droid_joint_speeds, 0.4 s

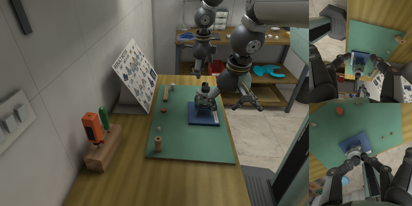R joints 114 11 -112 105 -70 18 -72, 466 -27 1063, -1 -5 -100, -27 -96 5, 14, tips 0 -17 145, 23 102 129, 0 15 147, -23 102 129. L joints 122 64 -117 138 -71 12 -4, 383 235 1079, 4 -17 -98, 98 21 0, 46, tips 0 33 145, 23 -102 130, 0 -31 146, -23 -102 130. Torso joints 823. Base. Camera 489 771 1459, 19 -79 -58, -98 -20 -4

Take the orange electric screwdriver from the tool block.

[0.00, -0.02, 0.00, -0.02, 0.00, 0.00, -0.01, 0.89, 0.000, 0.000, 0.000, 0.000, 0.000, 0.000, 0.000, 0.000, 0.000, 0.000, 0.000, 0.000, 0.01, 0.03, 0.00, 0.02, -0.01, 0.00, 0.00, 0.64, 0.000, 0.000, 0.000, 0.000, 0.000, 0.000, 0.000, 0.000, 0.000, 0.000, 0.000, 0.000, 0.000, 0.000, 0.000, -0.006]
